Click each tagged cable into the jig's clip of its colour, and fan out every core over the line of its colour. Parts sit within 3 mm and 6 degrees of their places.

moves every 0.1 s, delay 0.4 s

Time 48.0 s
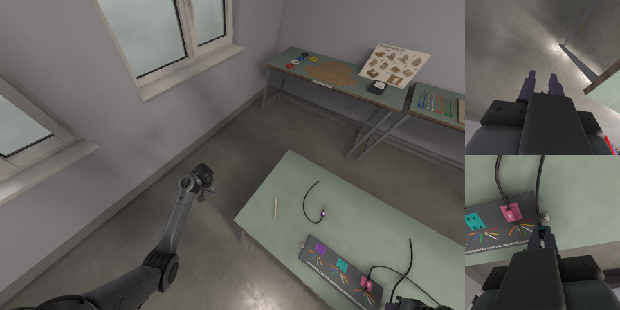C554 R645701224501600500575500433012e564651202 L468701336500600500595500468030e442649252

R471500532
R476500527501499501500
R482500520501499501500
R488500513
R494500507
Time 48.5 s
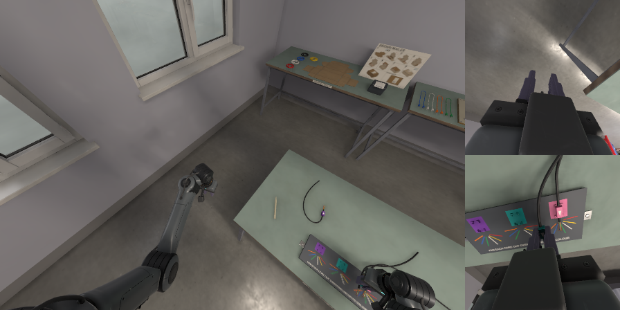C554 R628701244501600499577499436012e553652203 L468701336500600500595500468030e442649252

R498500502
hold
R500500500
hold
B503499499
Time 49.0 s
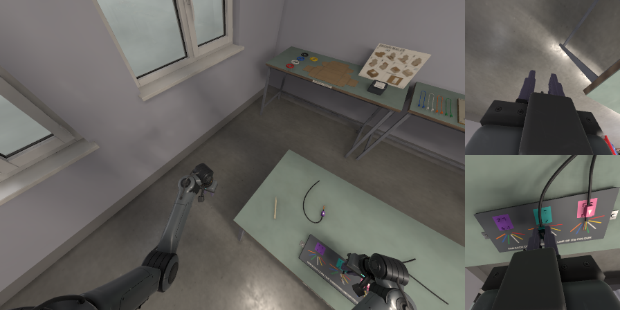C554 R619701253500600500578500437012e550652203 L468701336500600500595500468030e442649252

B509497496
B514495494
B511496495
hold
hold
hold
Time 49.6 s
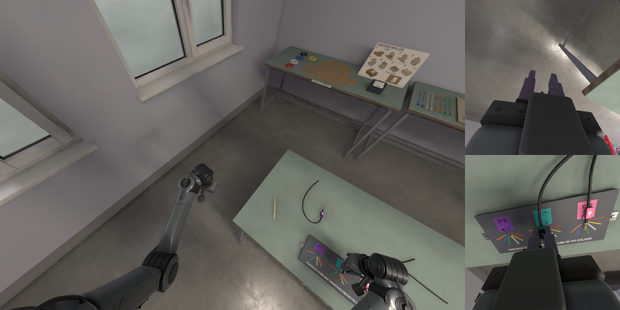C554 R618701253500600500578500437012e549652203 L468701336500600500595500468030e442649252

hold
hold
hold
hold
hold
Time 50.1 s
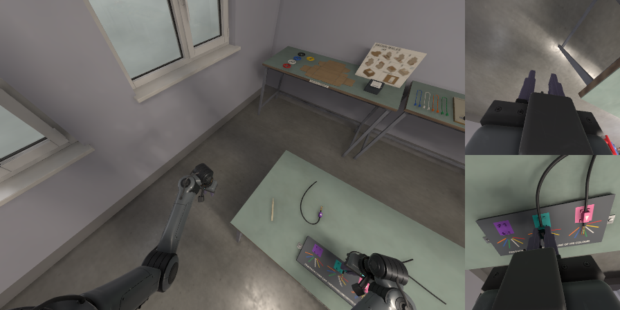C554 R618701253500600500578500437012e550652203 L468701336500600500595500468030e443649252

hold
R500503500
R500507500
R500510500
R500512500
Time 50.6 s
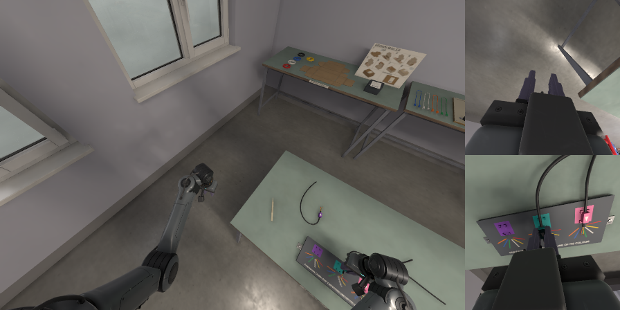C554 R618701253500600500578500437012e550652203 L468701336500600500595500468030e442649252

R500510500
R500506500
R500502500
hold
R500500500
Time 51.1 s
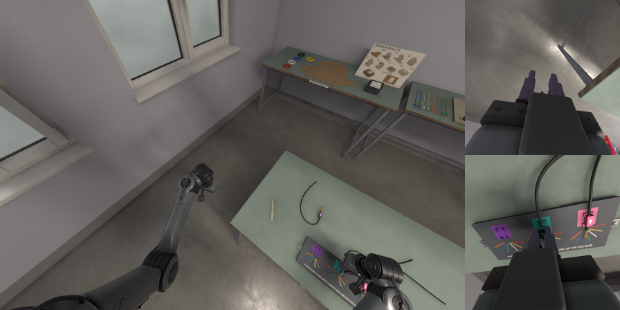C554 R618705254500600500578500437012e552652200 L468701336500600500595500468030e442649252

hold
hold
hold
hold
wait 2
R500502500
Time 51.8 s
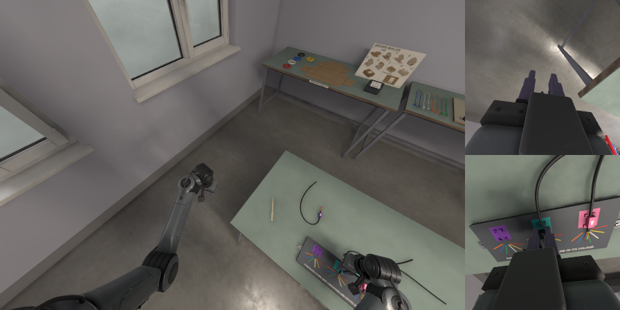C554 R618707253500600500578500437012e552652199 L468701336500600500595500468030e442649252

R499504500
R500505500499500499500
R500505500
R500506500500500500500
R500505500
R500503500
hold
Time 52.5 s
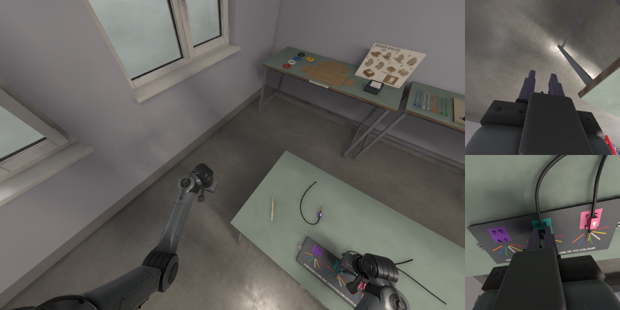C554 R618708254501600499578499437012e553653198 L468701336500600500595500468030e442649252

hold
R499506499
R497510498
R496514497
R496516496
R496516496
hold
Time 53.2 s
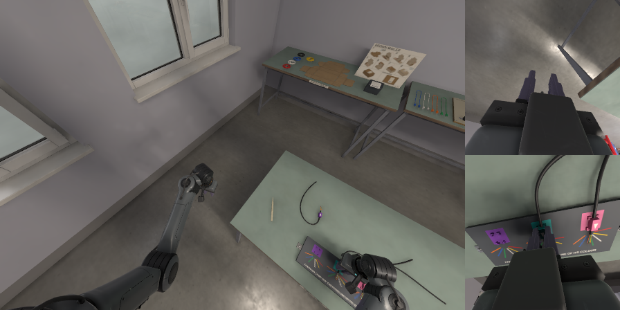C554 R618710253501600500578499437012e554653197 L468701336500600500595500468030e442649252

R497511497
R498507498
R499503499
R500500500
R500499500
hold
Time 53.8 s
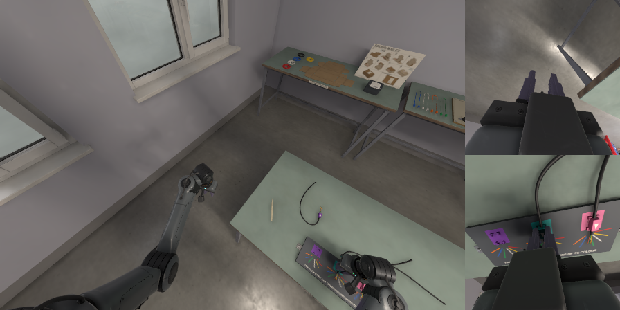C554 R618710253501600500578499437012e553653196 L468701337500600500595500468030e442649252

hold
R500499500500500500518
hold
hold
hold
hold
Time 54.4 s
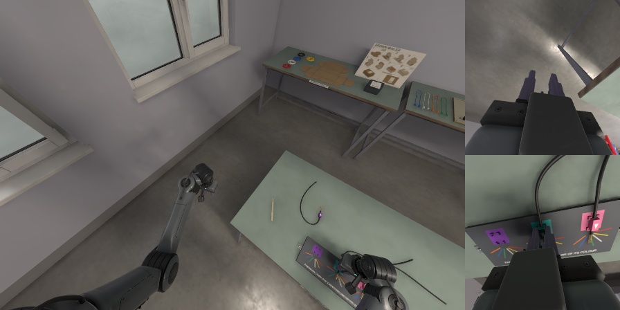C554 R618710253501600500578499437012e554653196 L468701336500600500595500468030e443649252

hold
R500497500
R500491500
R500487504500493500500
R499485511499482501500
R500487517499472500500
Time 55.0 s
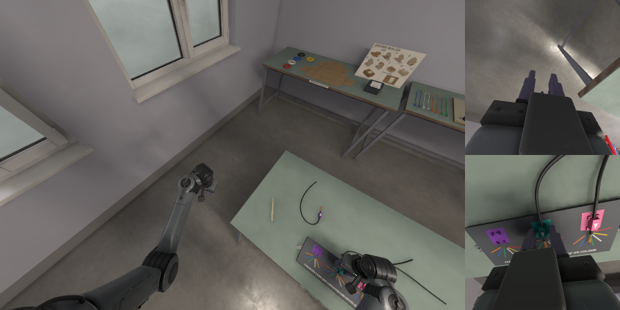C554 R618709253501600500578499437030e554653196 L468701336500600500595500468030e442649252

R500494522500464500500
R499500523500461500500
R499501524500460500500
R500501524500460500500
R499501524500460500500
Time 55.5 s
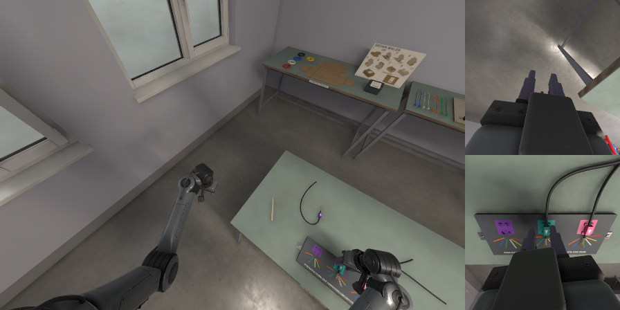C554 R618703258501600500591499459030e553652203 L468701336500600500595500468030e442649252

R499500523500460500500
R499500524500460501500e518492512
R500501524500460501500e519492510
R500501523500460500500e520492509
R499501523500460500500e519491510
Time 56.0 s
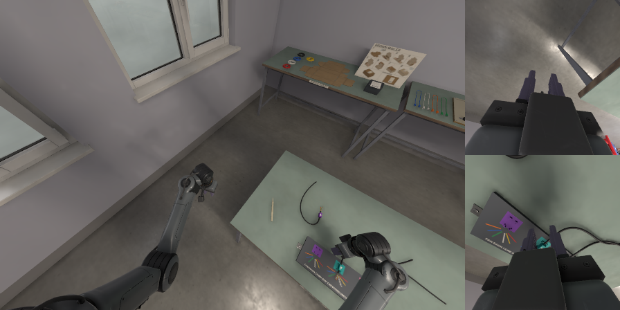C554 R618703271501600500594499534030e562649211 L468701336500600500595500468030e442649252

R499500524500460500500e521489511
R499500524500460500500e523486512
R500500524500460500500e522485512
R500500524500460500500e522483513
R499501523501460501500
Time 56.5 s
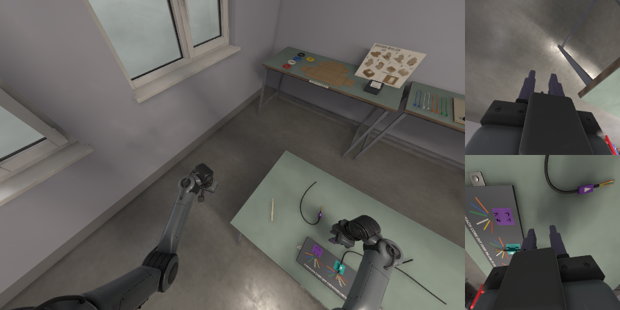C554 R617704284500600499543500590030e573644217 L468701336500600500595500468030e442649252

R499501523501460501500
R499500524500460500500
R499500523500462500500
R500500520500466500500
R500500515500474500500
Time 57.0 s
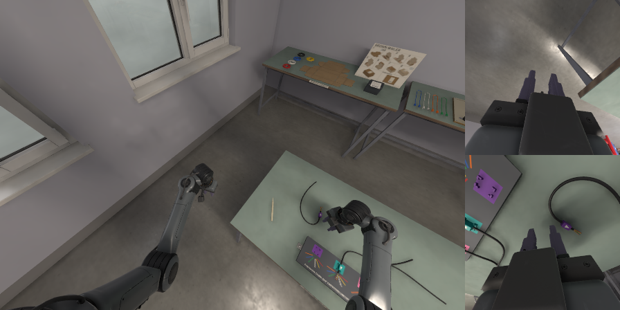C554 R617704297500600499467501595030e586634225 L468701336500600500595500468030e442649252

R500500510501483500500
R499500506501491500500
R500500502500496500500
hold
hold
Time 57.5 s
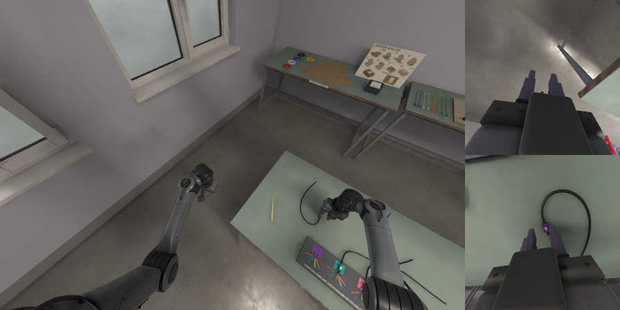C554 R617704309501600499416501554030e592622236 L468701336500600500595500468030e442649252

hold
hold
hold
hold
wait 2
R499505500
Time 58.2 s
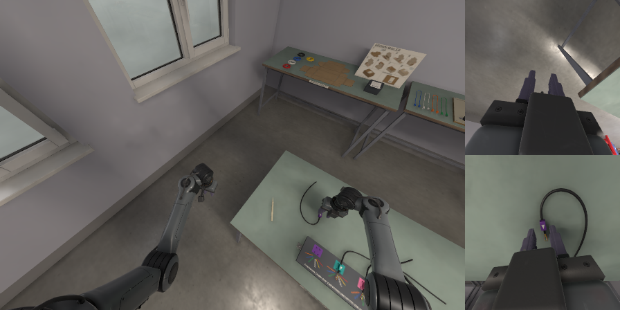C554 R616704310501600500412501547030e593620237 L468701336500600500595500468030e442649252

R499510500
R499515501
R500517501
R500514501
R500509500
R500504500
hold
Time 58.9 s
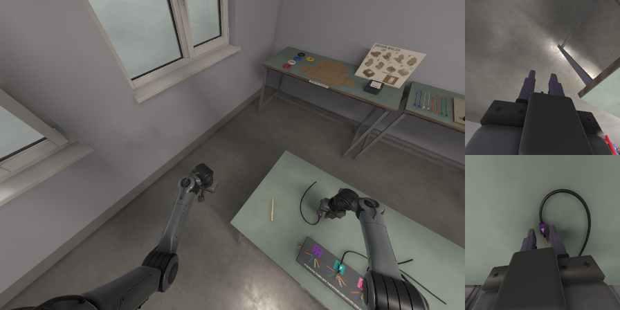C554 R616709310500600500412501547030e592620238 L468701336500600500595500468030e442649252

hold
R500500500500500500470
hold
hold
hold
hold
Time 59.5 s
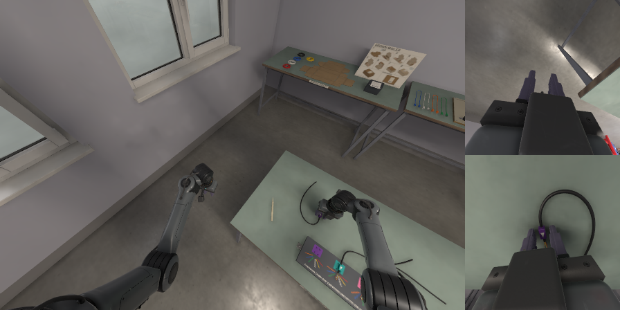C554 R616713310501600500412501547030e591620240 L468701336500600500595500468030e442649252

hold
R500496500
R500490500e501504495
R499482499500503501500
R497473496500509501500
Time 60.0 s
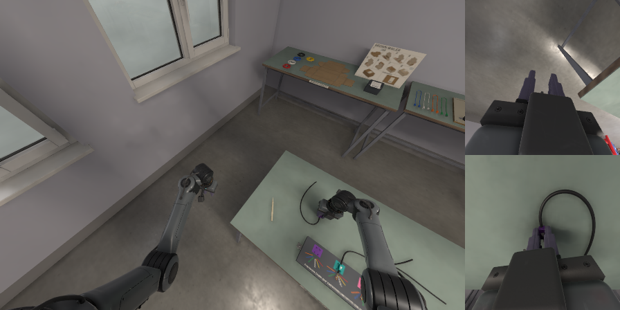C554 R616713310501600500412501547012e591620240 L468701336500600500595500468030e442649252

R497473492500518500500
R496485488500527500500
R494496485499534500500
R492500484499536500500e483521487
R493500485500536500500e476525486
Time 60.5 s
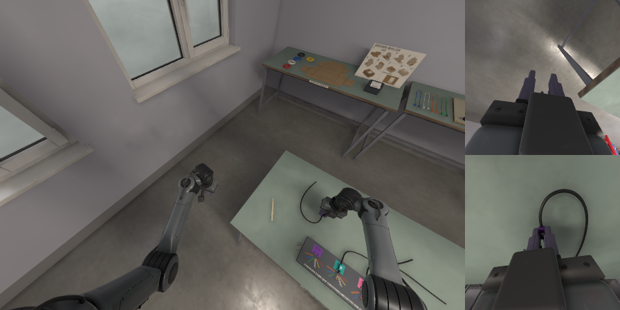C554 R616703310500600500417500555012e592622236 L468701336500600500595500468030e442649252

R493501485500536500500e471525487
R493501484500535500500e471522488
R494501485500535500500e474518488
R494501485500536500500
R494500485500535500500
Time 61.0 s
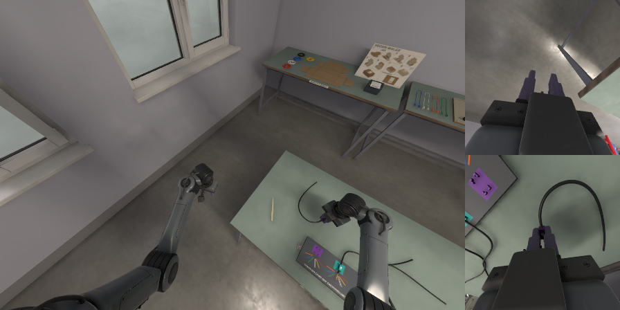C554 R612700301500600500467500595012e584633229 L468701336500600500595500468030e442649252

R494500485499535500500
R494501485499535500500
R493501485500535500500
R493500485500536500500
R493500485500536500500
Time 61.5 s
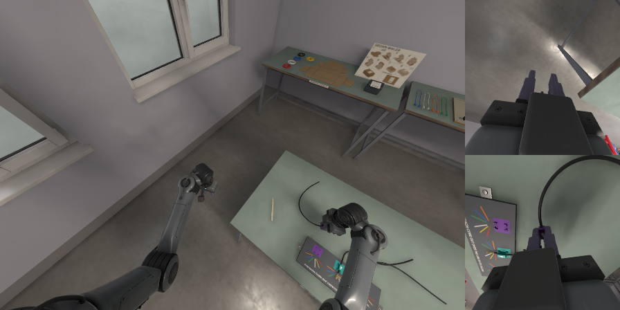C554 R609701293500600500535500594012e569643222 L468701336500600500595500468030e443649252

R494500486500535499500
R494500485500535499500
R494500485500535500500
R493501485500535500500
R493501486500535500500
